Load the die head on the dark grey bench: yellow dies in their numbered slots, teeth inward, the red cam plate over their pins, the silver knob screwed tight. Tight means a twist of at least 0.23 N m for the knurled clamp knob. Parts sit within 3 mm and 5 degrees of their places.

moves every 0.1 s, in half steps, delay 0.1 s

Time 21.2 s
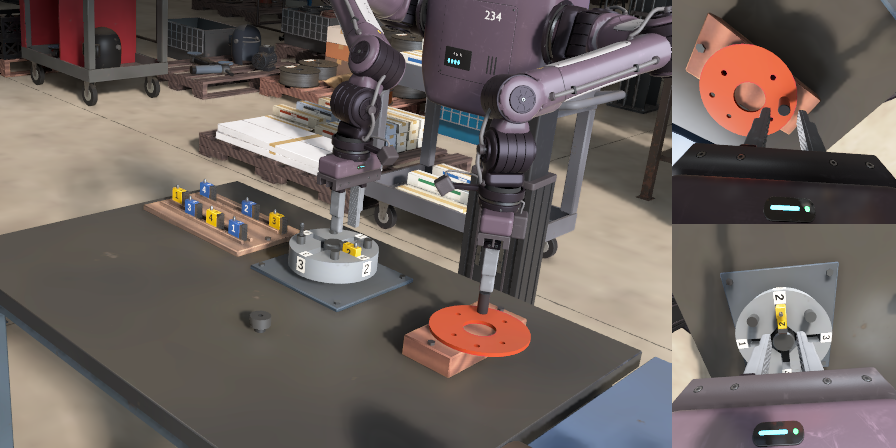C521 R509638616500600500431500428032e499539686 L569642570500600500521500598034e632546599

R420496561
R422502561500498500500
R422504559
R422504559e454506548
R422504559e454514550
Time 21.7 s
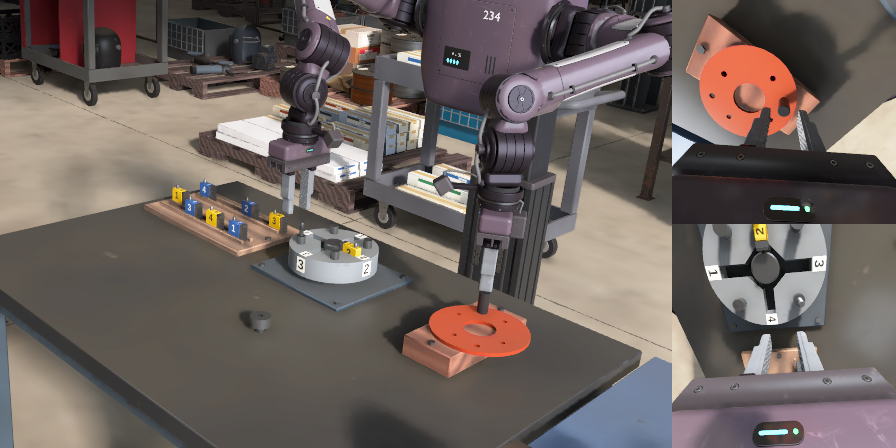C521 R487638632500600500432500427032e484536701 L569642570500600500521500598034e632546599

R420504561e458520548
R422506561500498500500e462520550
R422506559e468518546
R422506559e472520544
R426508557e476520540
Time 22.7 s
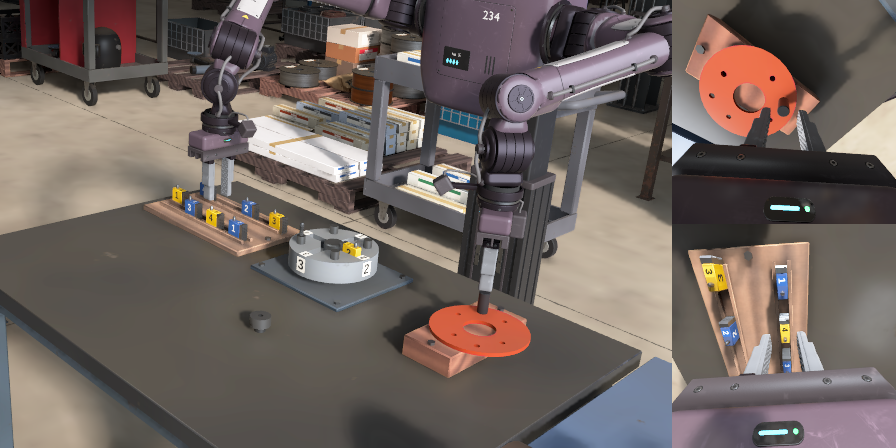C521 R452646657501600500433500426032e469545724 L568641570500600500521500598034e632546599

hold
hold
hold
hold
R502498500
hold
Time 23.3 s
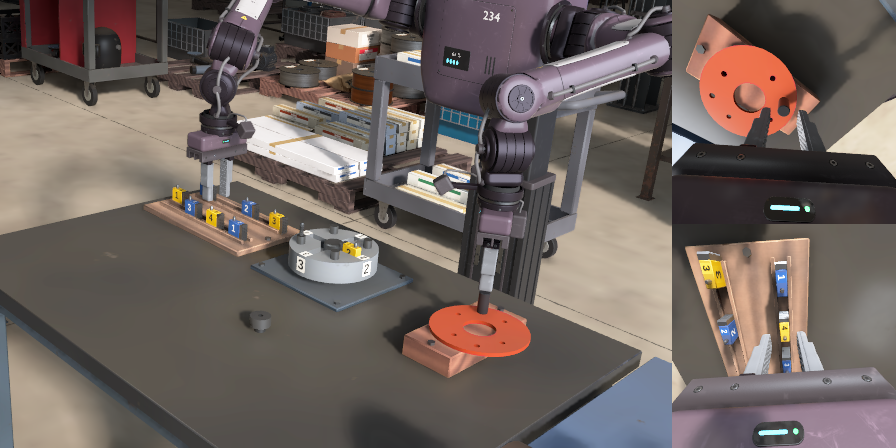C521 R452645657500600500433500426032e469546724 L568641570500600500521500598034e632547599

hold
hold
R502522502500504500500
R502544502500508500500
R500544502
R500532502
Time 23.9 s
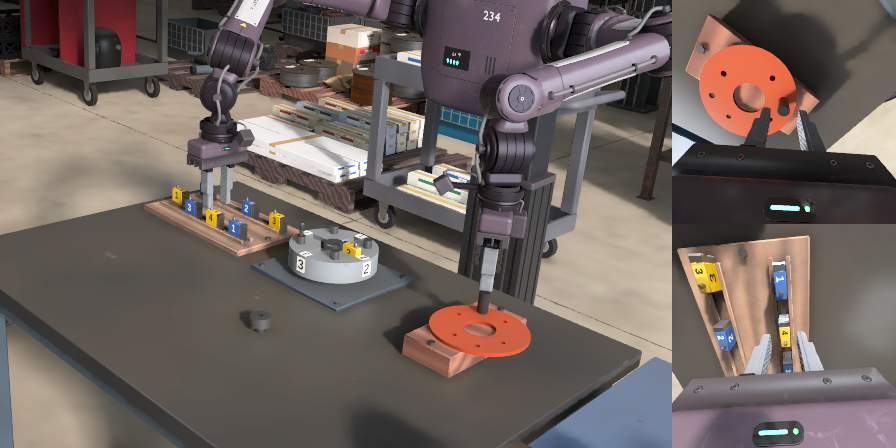C521 R452652657501600500430500428032e469550722 L568641570500600500521500598034e632547599

R502516502
R502504502
hold
hold
R502498502500500500468
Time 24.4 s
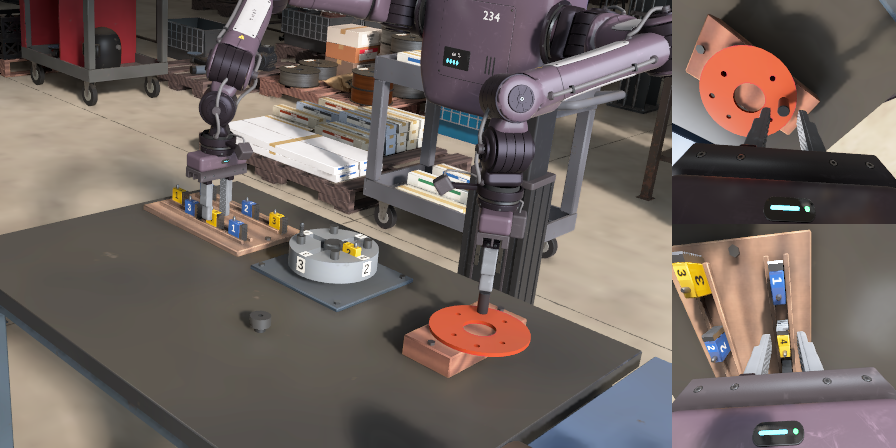C521 R452655657500600500430500428032e469551722 L568641570500600500521500598034e633547599

hold
hold
R500498504
hold
hold
hold
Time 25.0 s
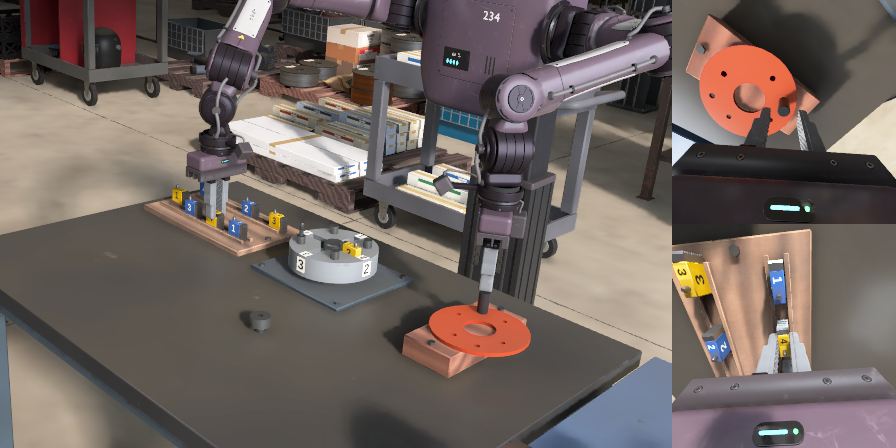C521 R452655657500600500430500428013e469551722 L568641570500600500521500598034e632547599

hold
R502494502
R502468502
R504438500
R514418494
R530416486
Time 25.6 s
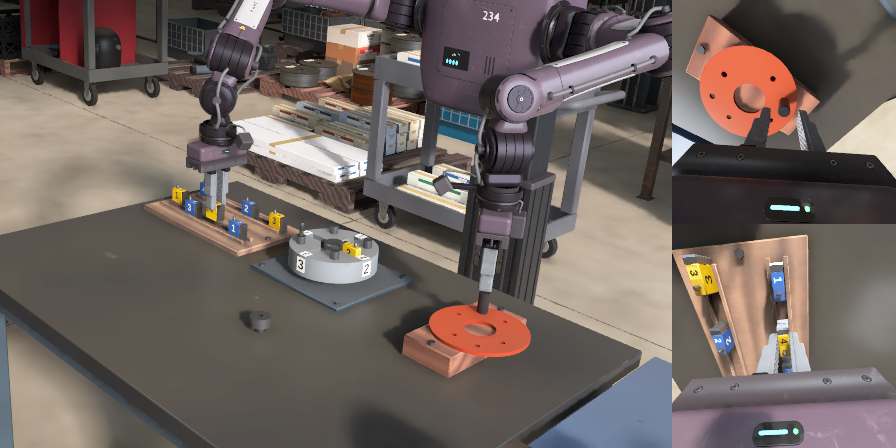C521 R453646656500600500430500428013e469545724 L568642570500600500521500598034e633547599

R554434470
R576458453
R586478445
R588490445
R590494445
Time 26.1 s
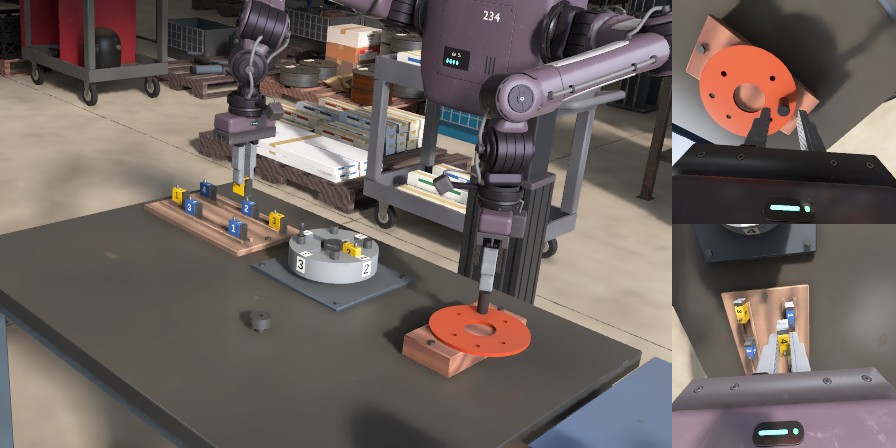C521 R470633645500600500430500428013e474541714 L568642570500600500521500598034e632547599

R588492447
R588494447
R586500449e547494434
R578508453e552490438
R564516462e546504446
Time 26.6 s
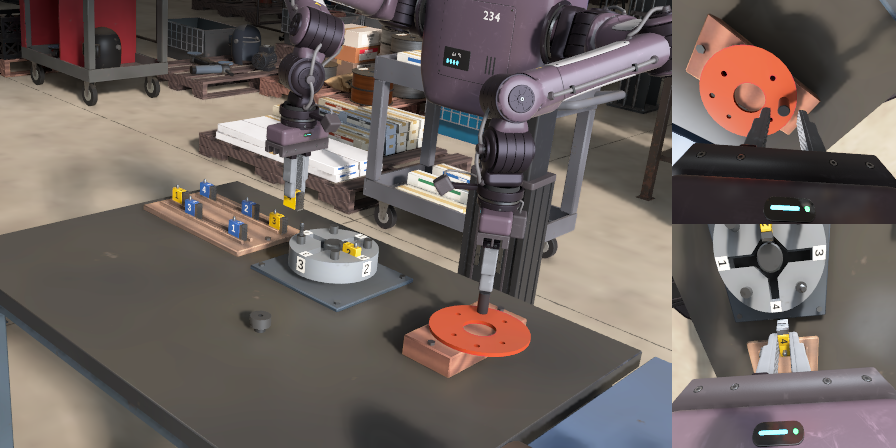C521 R495633629500600500430500428013e485540698 L569641570500600500521500598034e632547599

R542528478
R520534490
R506522498
hold
hold
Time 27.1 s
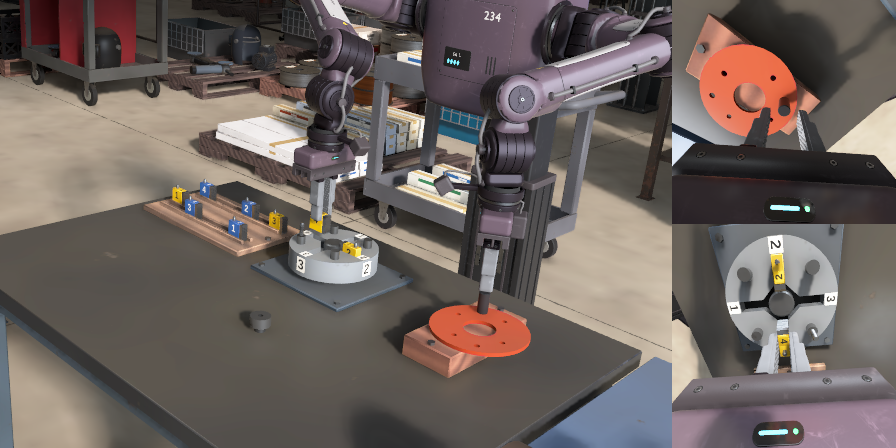C521 R503640624500600500430500428013e489543693 L568642570500600500521500598034e632547599

R500496504500498500500
hold
R500498504
hold
hold
R500498506
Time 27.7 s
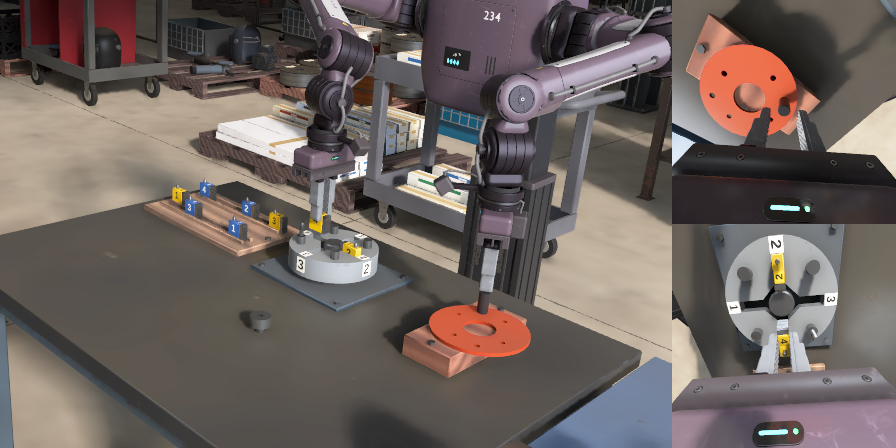C521 R503639624500600500431500428013e489543693 L569642570500600500521500598034e632547599

R498498506
hold
hold
R500498504
hold
R500502504
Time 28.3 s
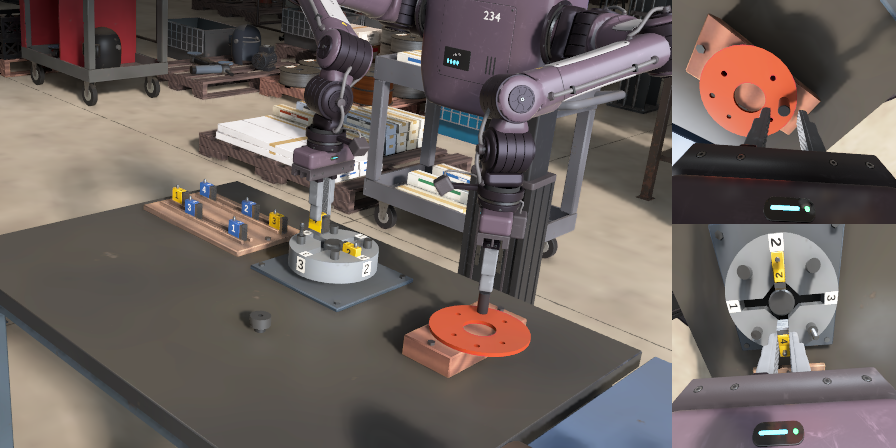C521 R502640624500600500431500428013e488543693 L569642570500600500521500598034e632547599

R502510502
R502516502
R500516504
R500514504
R500514504
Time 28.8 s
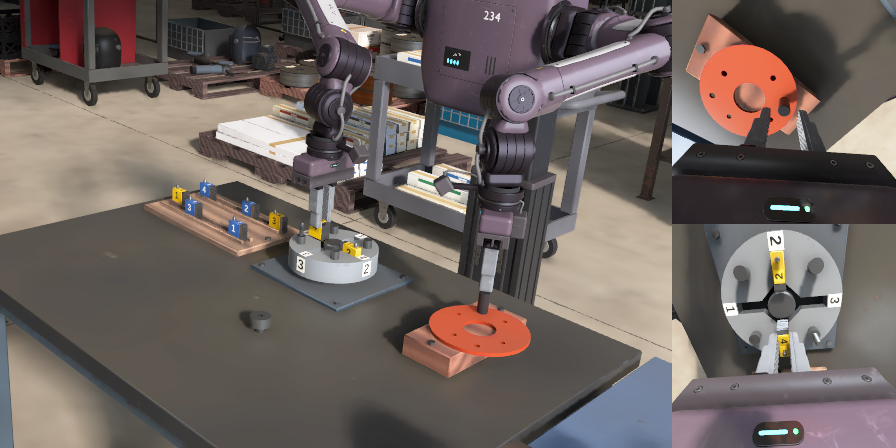C521 R503644624500600500431501428013e488545692 L569642570500600500521500598034e632547599

R500514504
R500514502
R500512502
R500510504
R500506504
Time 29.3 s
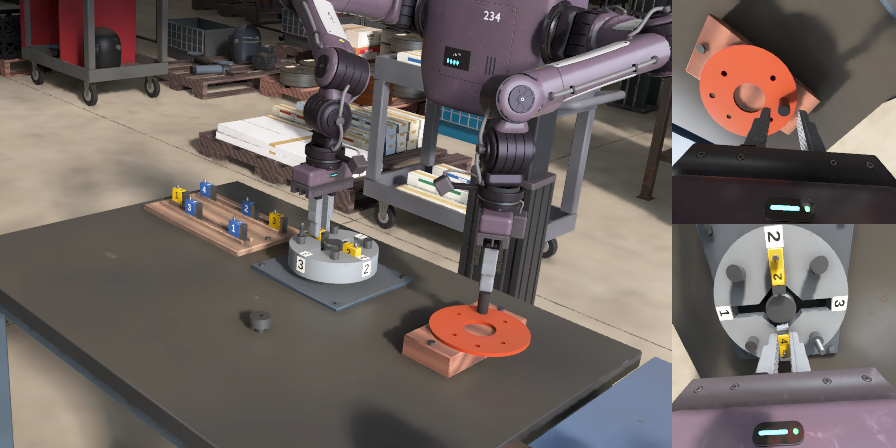C521 R502648624500600500431501428013e489548691 L569642570500600500521500598034e632547599

hold
hold
R500500504500500500519
hold
hold
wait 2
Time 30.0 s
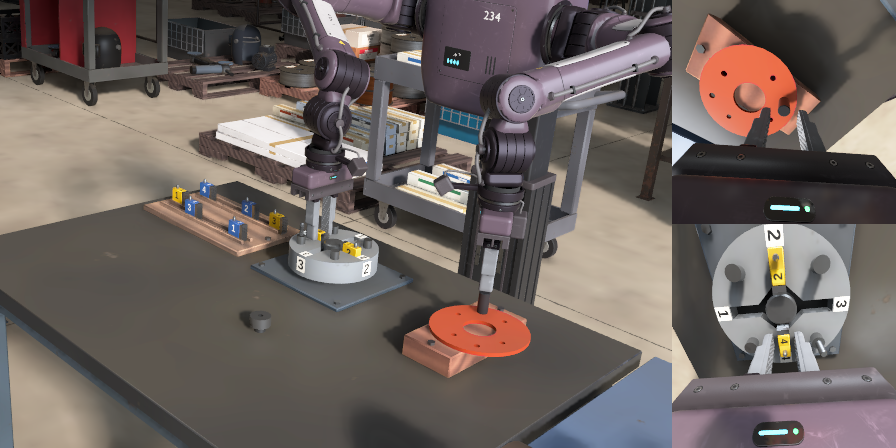C521 R502648624500600500431501428032e489548691 L569642570500600500521500598034e632547599

hold
R500492504
R498464506
R492440510
R468448530
R440470554
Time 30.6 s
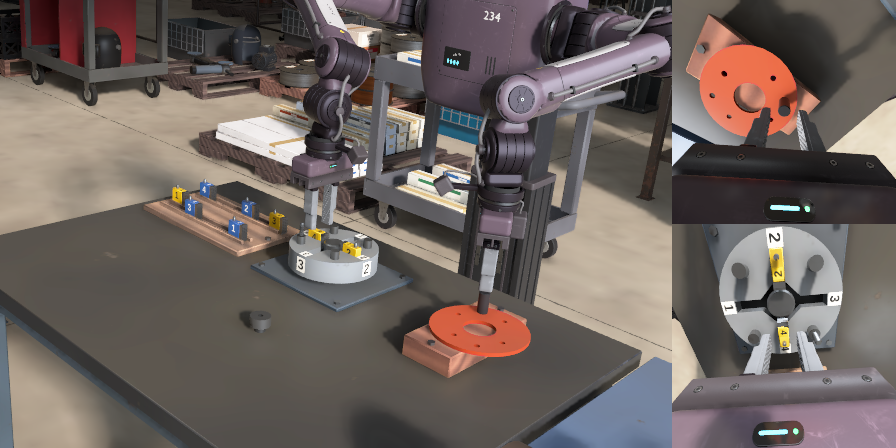C521 R501640625500600500431500428032e486542696 L569642570500600500521500598034e632547599

R427488565
R423498567
R425502567
R427502567
R427502565
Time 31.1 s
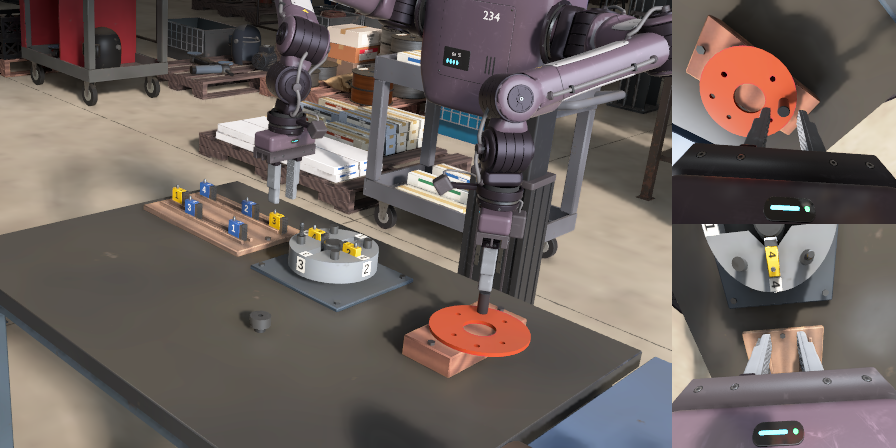C521 R480638643501600500431500428032e474540714 L568641570500600500521500598034e632547599

R427504567500502502500
R427504567
R425504567e486496548
R425504565e488500544
R427504565e486516544
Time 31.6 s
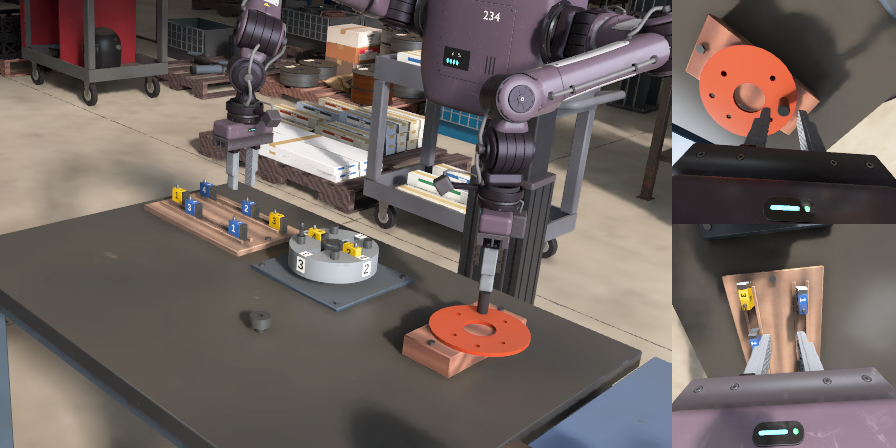C521 R460639661500600500430500428032e469540731 L568641570500600500521500598034e632547599

R427504565e486524546
R427506565e492514536
R430508563
R436510556
R448518546
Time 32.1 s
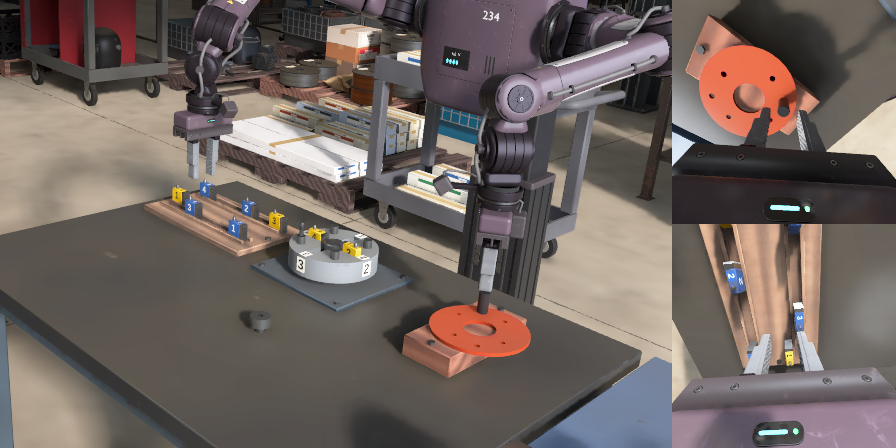C521 R439641678500600500430500428032e467544743 L568641570500600500521500598034e632547599

R464526534e494530504
R482516518
R496504508
hold
hold
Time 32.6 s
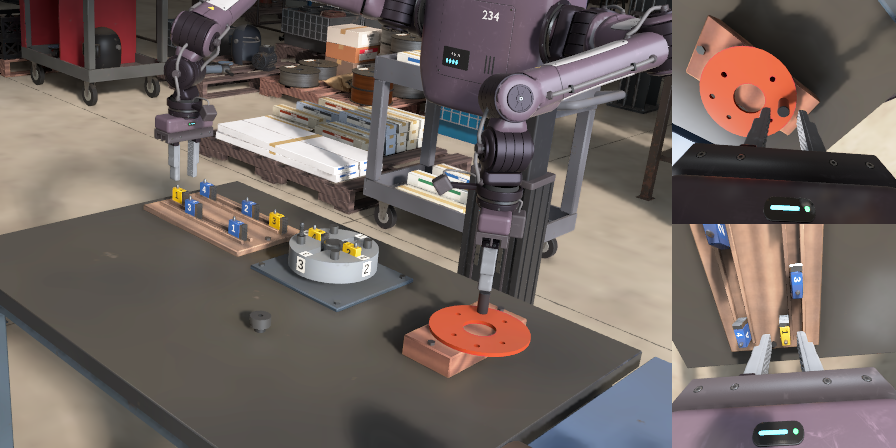C521 R432646684500600500430500428032e466547745 L568641570500600500521500598034e632547599

hold
hold
R502498500
R504498498
hold
hold
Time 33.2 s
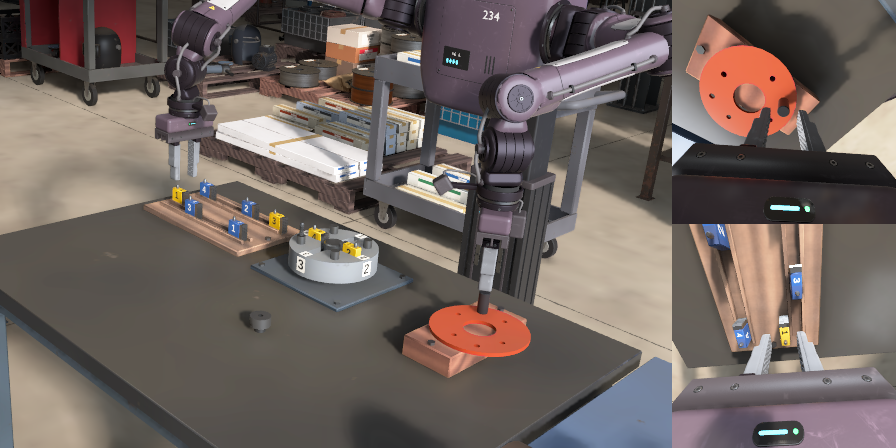C521 R432645684500600500430500428032e466547745 L568641570500600500521500598034e632547599

hold
R496520506
R490540510
R494544508
R498534504
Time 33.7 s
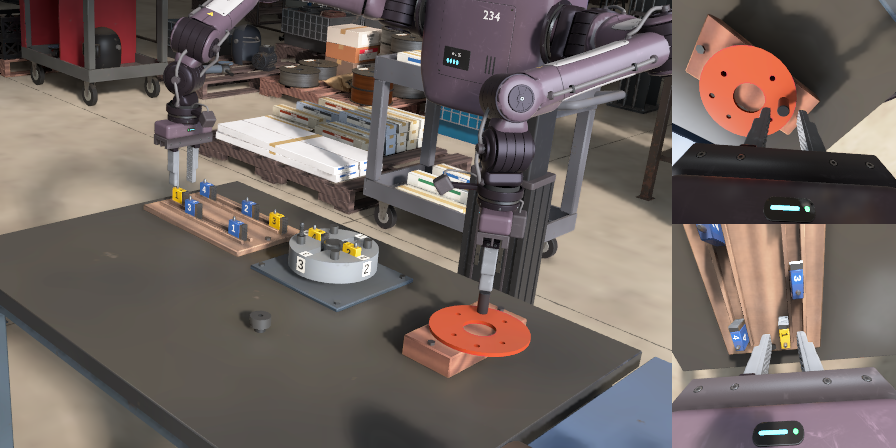C521 R431651685500600500430500428032e465550743 L568641570500600500521500598034e632547599

R502518502
hold
hold
hold
R502498500500500500468
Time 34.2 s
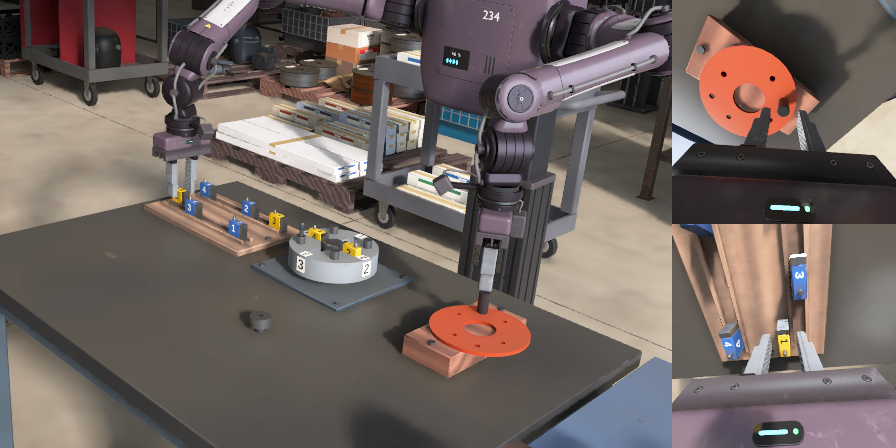C521 R431655685500600500430500428032e465551743 L568641570500600500521500598034e632547599

hold
hold
hold
hold
hold
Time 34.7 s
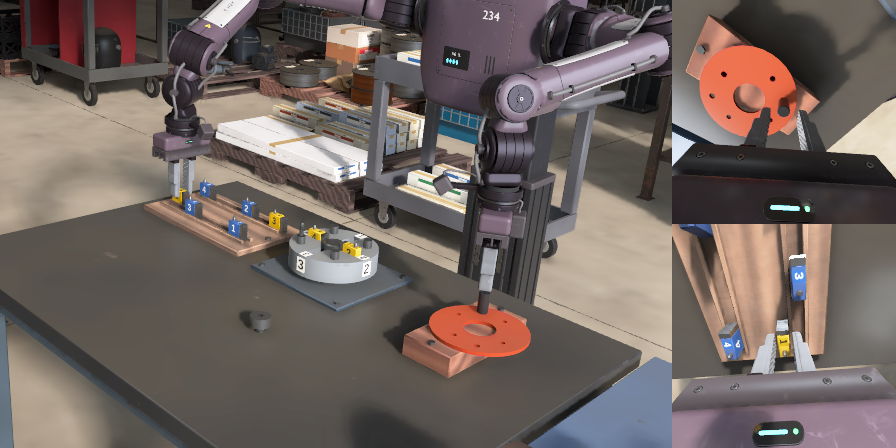C521 R431655685500600500430500428013e465551743 L568641570500600500521500598034e632547599

hold
hold
R502492502
R502468502
R504440500500502500500
R514422496500510500500
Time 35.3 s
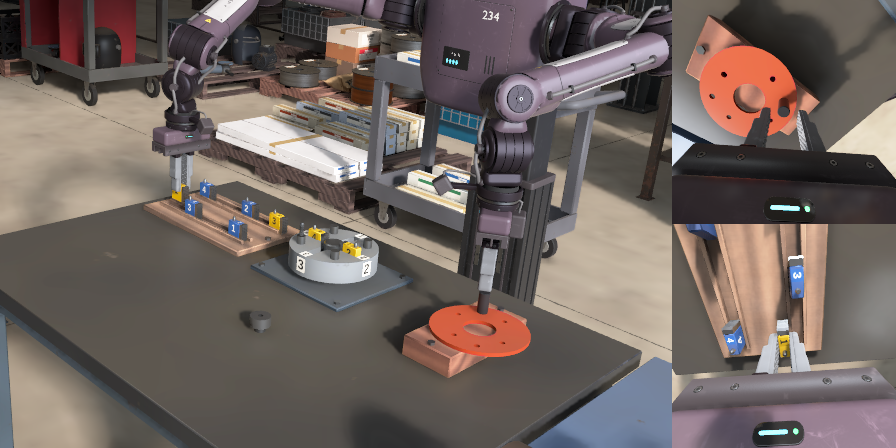C521 R431649684500600500430500429013e466549744 L568641570500600500521500598034e632547599

R526418488500520500500
R546436470500528500500
R566458457500534500500
R576478449500536500500
R578488447500536498500
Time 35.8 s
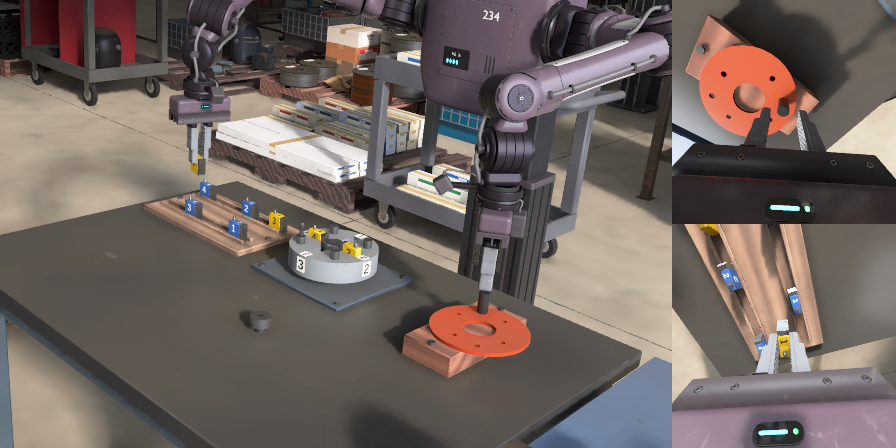C521 R445634675499600500413499451013e466544744 L568641570500600500521500598034e632547599

R578494449500536498500e504496454
R580496447500536500500e508488448
R580494447500534500500e512484444
R578494447500534500500e512492444
R578496449498536500500e516490440
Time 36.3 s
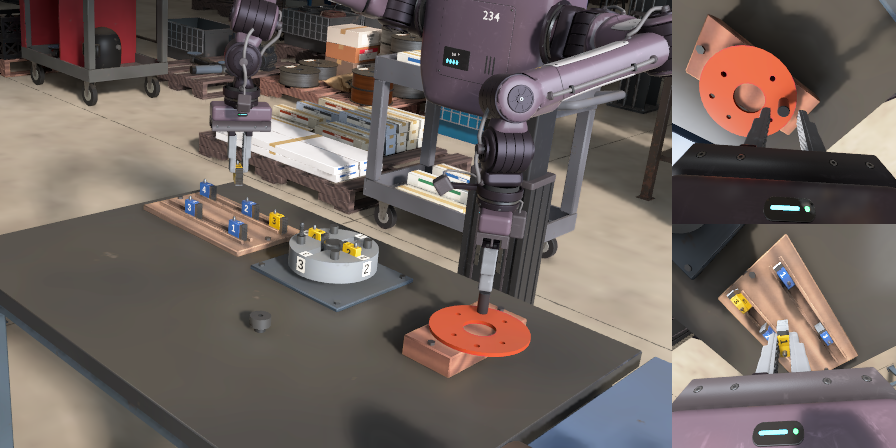C521 R466633660500600500402500482013e468542731 L568641570500600500521500598034e632547599

R578496449498536500500e520486438
R576494449500536500500e521494436
R578496449500536498500e523504434
R578496449500536498500e531492434
R578494449498536500500e535492434
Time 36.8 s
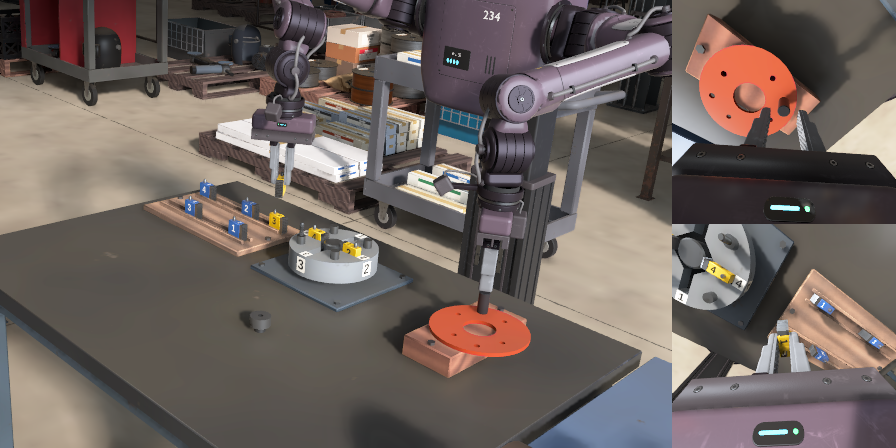C521 R487632645500600501401500517013e475539714 L568642570500600500521500598034e632547599

R578494449498536502500e537500434
R578496449500536500500e545496432
R576500449500536498500e547500434
R572504451498534500500e546512440
R564512460498534500500
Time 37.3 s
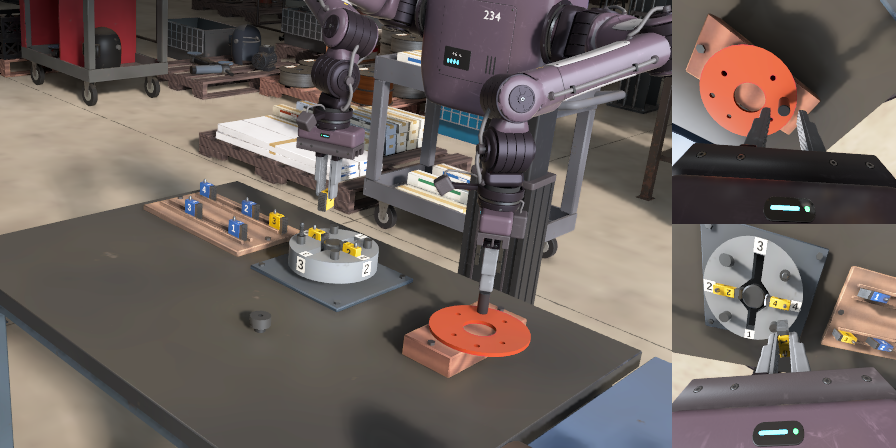C521 R509632629500600500413500549013e486539697 L569642570500600500521500598034e632547599

R550520470500536500500
R532528482500532500500
R514530492498524500500
R504518500498512500500
hold
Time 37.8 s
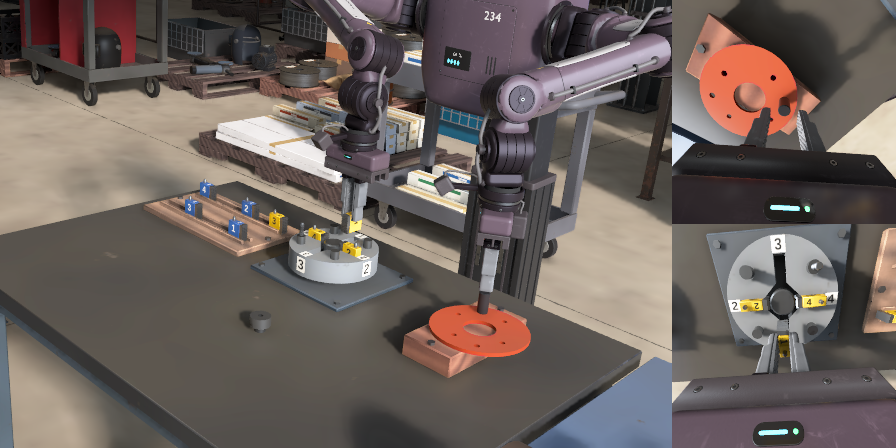C521 R516639624500600500428500569013e491545690 L569642570500600500521500598034e632547599

R500498504
R500498502500500500500
R500498502
hold
R498506504
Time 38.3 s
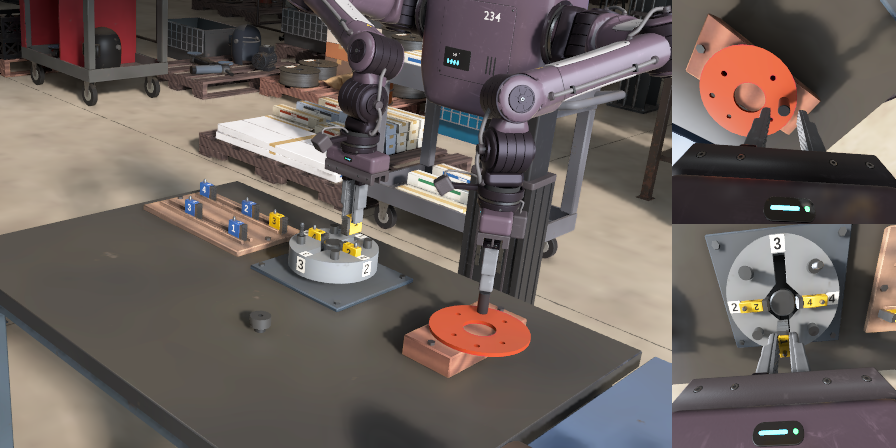C521 R517640624500600500428500569013e491545690 L569642570500600500521500598034e632547599

R498516504
R498518502
R500514502
R500512504
R500514504
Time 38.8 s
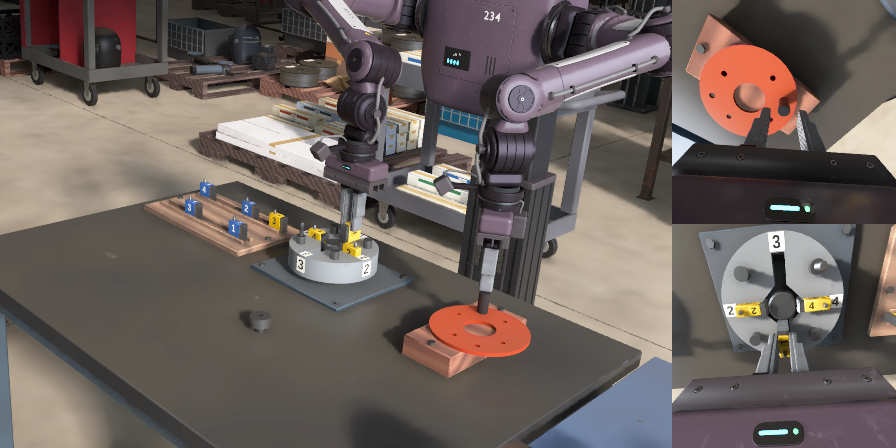C521 R516644624500600500428499569013e491548689 L569642570500600500521500598034e632547599

R500516502
R500514502
R500510502
R500508502
hold
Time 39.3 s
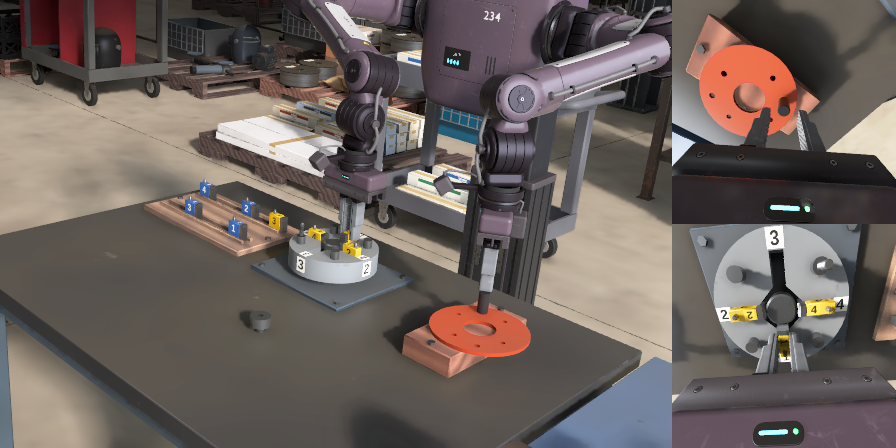C521 R516648624500600500428500569013e492550688 L569642570500600500521500598034e632547599

hold
R500500502498500500519
hold
hold
hold
hold
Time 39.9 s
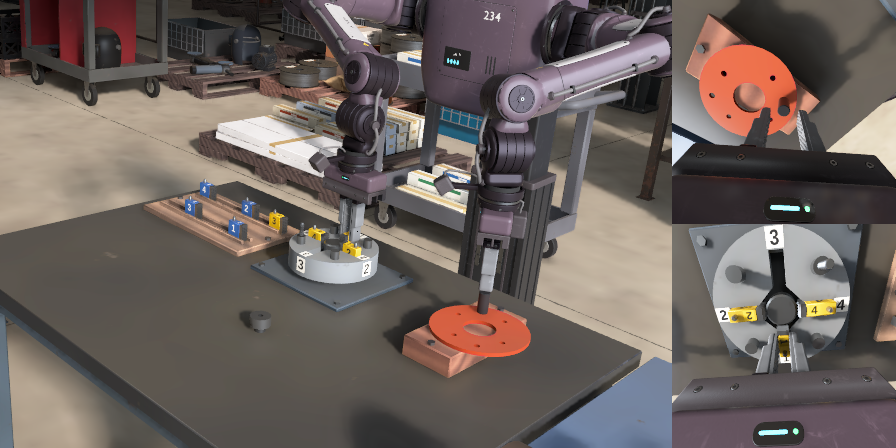C521 R516648624500600500428500569018e492550688 L569642570500600500521500598034e632547599

hold
R500492506
R498462508500506500500
R490436514500516500500e494464512
R468448536500542500500e474458534
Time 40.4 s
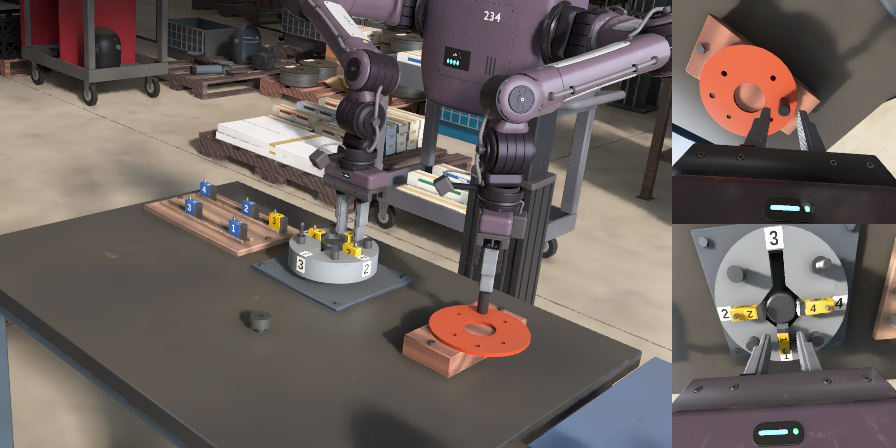C521 R516643624500600500430500572032e490546690 L569642570500600500521500598034e632547599

R444476560500568498500e452484552
R433496573500578498500e443504564
R429504575500578500500e453496564
R431508573500578500500e459498564
R437508568500578500500e461512564
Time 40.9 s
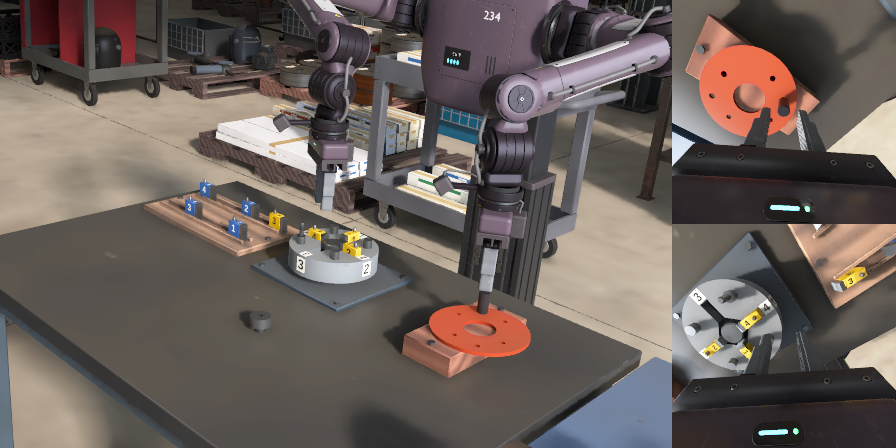C521 R499639641500600500489500599032e476543709 L568642570500600500521500598034e632547599

R439512568500578500500e465520564
R441516564500580500500e470524560
R452524552500580500500e478528546
R466528536500572500500e486526530
R482518520500544500500
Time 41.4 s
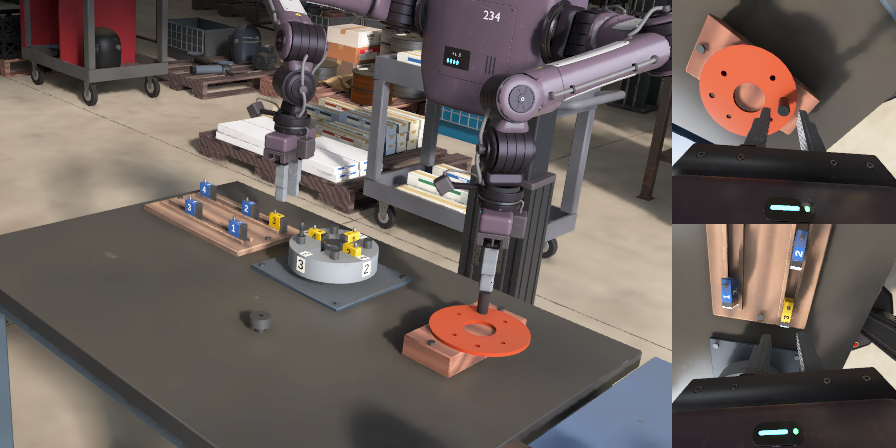C521 R484644657500600500561500579032e468549725 L568641570500600500521500598034e632547599

hold
hold
hold
R500520502500502500500
R500542504500504500500
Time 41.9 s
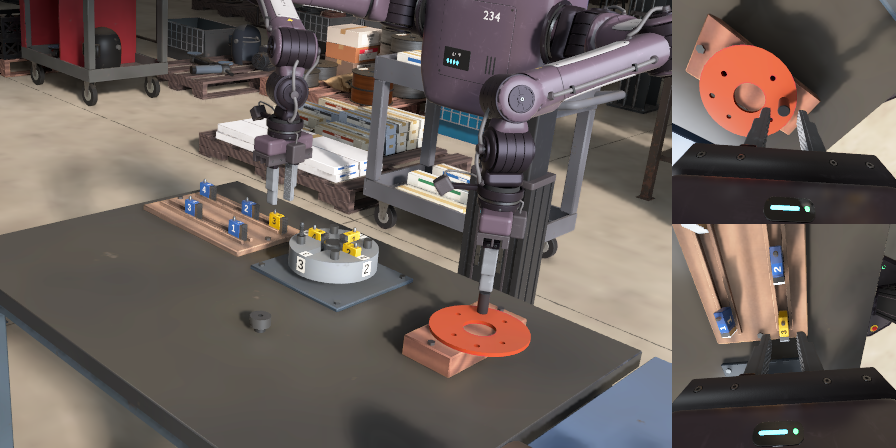C521 R483646658500600500570501571032e468551726 L569641570500600500521500598034e632547599

R500544504
R500534502
R500518502500500500500
hold
hold
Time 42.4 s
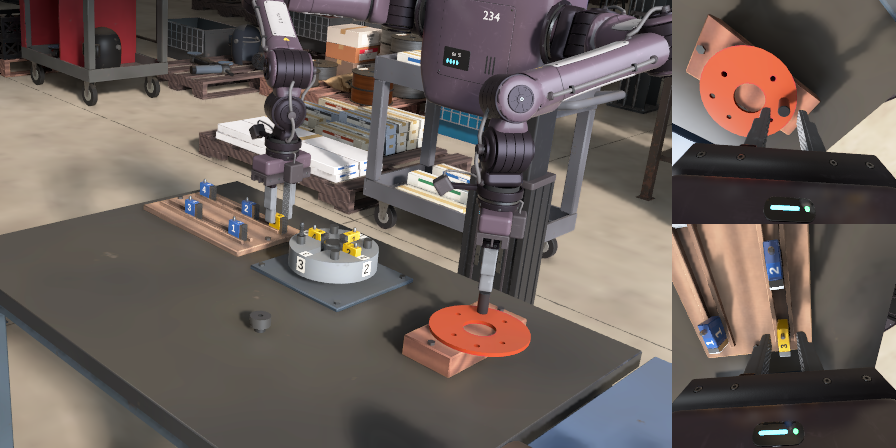C521 R483655659500600500572500570032e468555724 L568642570500600500521500598034e632547599

hold
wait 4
R500498504
hold
hold
hold
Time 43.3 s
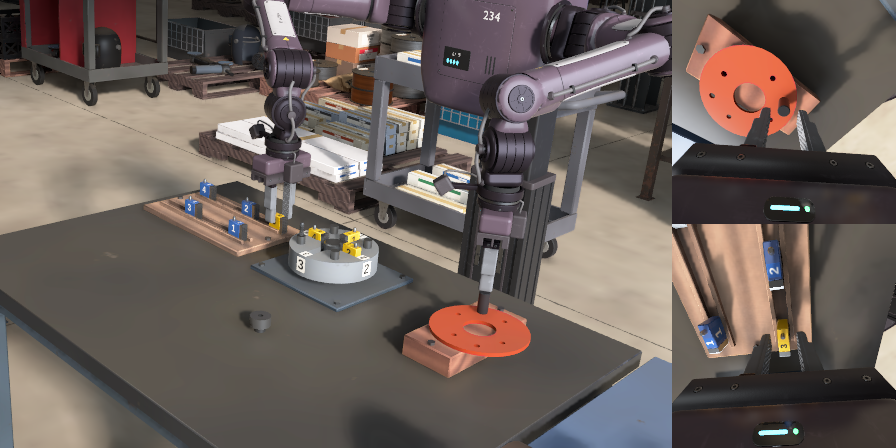C521 R482655659500600500572500570032e468555725 L568642570500600500521500598034e632547599

R500500502500500500468
hold
hold
hold
hold
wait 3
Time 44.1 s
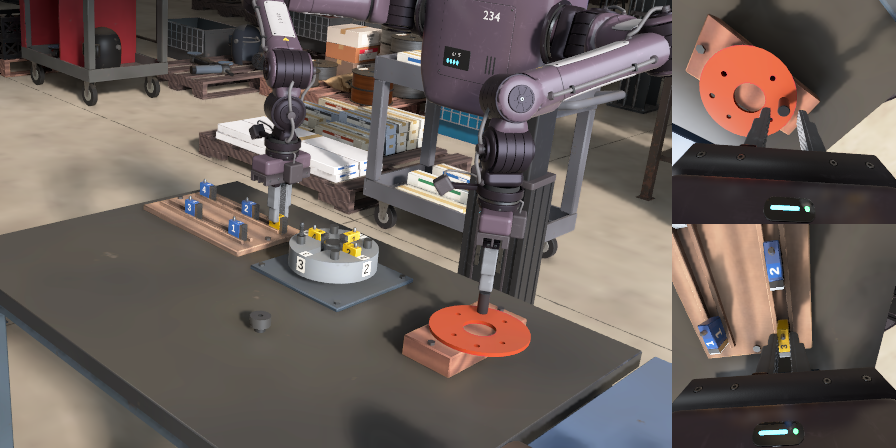C521 R482655659500600500572500570013e468555724 L568641570500600500521500598034e632547599

R502484502
R502458502
R502434498500490500500
R506418490500474500500e510444492
R516422470500458500500e522432468
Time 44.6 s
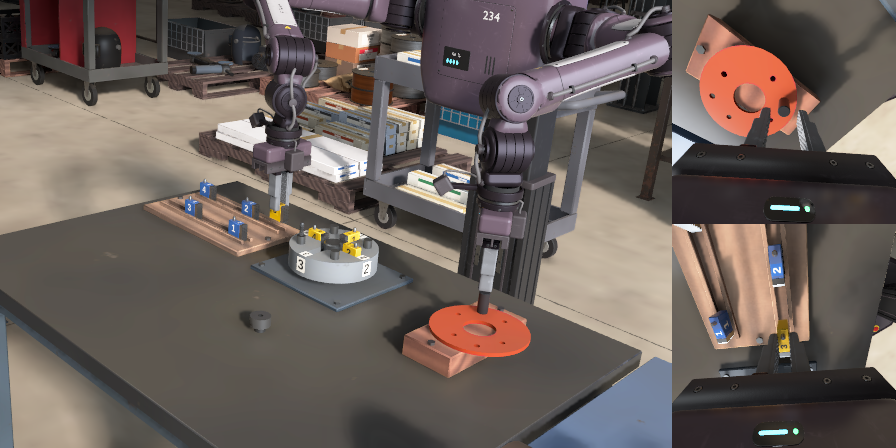C521 R483645658500600500567500574013e468547726 L568641570500600500521500598034e632547599

R526442442500444500500e532450440
R533464424500438500500
R537480416500436500500
R537488414500434500500
R537492416498434500500
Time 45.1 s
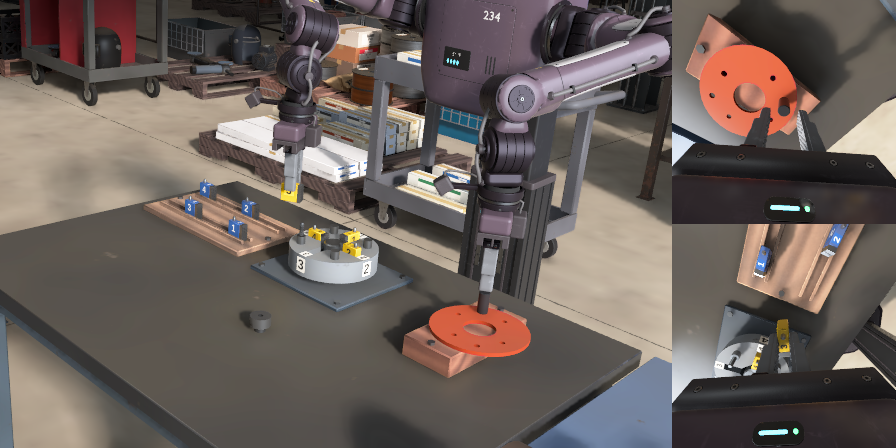C521 R491633639500600501517499598013e479539706 L568642569500600500521500598034e632547599

R537494418498434500500
R537498418498434502500
R533504424498436502500
R527514436500436500500
R520524454500438500500
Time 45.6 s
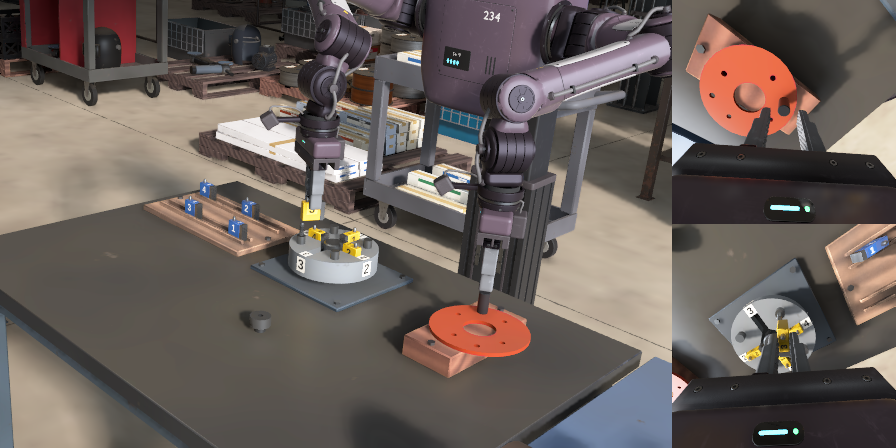C521 R500634616500600500456499590013e498540686 L569642570500600500521500598034e632547599

R512530476498446500500
R504526494498464500500
R500510502
hold
R500498504500500500500
